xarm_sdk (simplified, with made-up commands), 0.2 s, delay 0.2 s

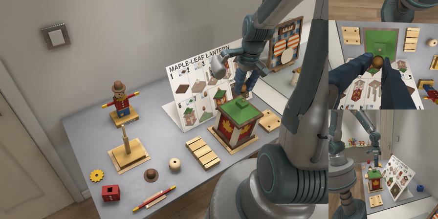R 360 -254 248, 1 0 -100, 37 93 0, 27. Base. Camera 0 367 852, 54 -41 -73, -61 -79 -1
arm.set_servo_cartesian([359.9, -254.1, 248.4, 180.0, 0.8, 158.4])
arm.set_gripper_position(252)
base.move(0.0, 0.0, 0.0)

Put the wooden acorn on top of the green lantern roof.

arm.set_servo_cartesian([353.5, -254.0, 244.1, 180.2, 0.4, 158.4])
arm.set_gripper_position(193)
base.move(0.1, -0.2, 0.0)
